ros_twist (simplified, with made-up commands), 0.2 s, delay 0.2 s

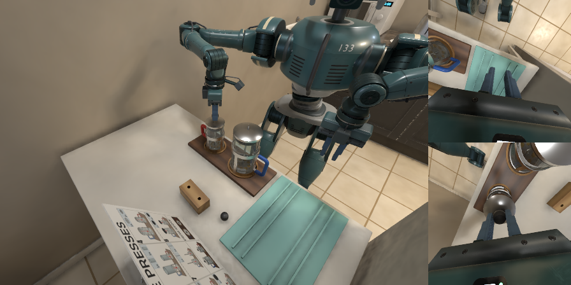R 357 -264 988, 0 0 -100, 85 53 0, 26. L 348 141 1000, -1 0 -100, 4 100 0, 22. Base. Camera 873 80 1424, -60 -41 -68, -56 83 0

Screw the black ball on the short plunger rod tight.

right_twist: {linear: {x: 0.000, y: 0.000, z: 0.000}, angular: {x: 0.00, y: 0.00, z: -2.22}}
right_gripper: {position: 0.018}
left_twist: {linear: {x: 0.000, y: 0.000, z: 0.000}, angular: {x: 0.00, y: 0.00, z: 0.00}}
left_gripper: {position: 0.022}
cmd_vel: {linear: {x: 0.000, y: 0.000}, angular: {z: 0.00}}
